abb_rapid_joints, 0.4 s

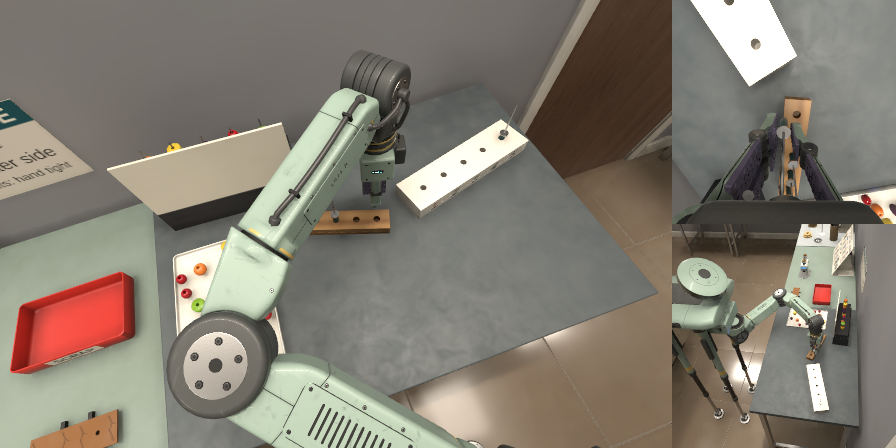R joints -51 103 77 102 -106 -99 54, 710 -16 949, 0 0 -100, -95 30 0, 16. Torso joints 619. Base. Camera 382 125 1486, 48 -8 -88, -34 -94 -10
MoveAbsJ [-50.7,103.1,77.4,101.6,-105.7,-99.4,53.8], vmax, fine, tool0;
g_MoveTo 16.1;
Set_torso [618.7];
Set_base [0.0,0.0,0.0];

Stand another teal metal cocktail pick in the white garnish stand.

MoveAbsJ [-37.4,106.7,80.4,95.3,-107.6,-97.7,36.0], vmax, fine, tool0;
g_MoveTo 12.4;
Set_base [-0.1,0.1,0.0];
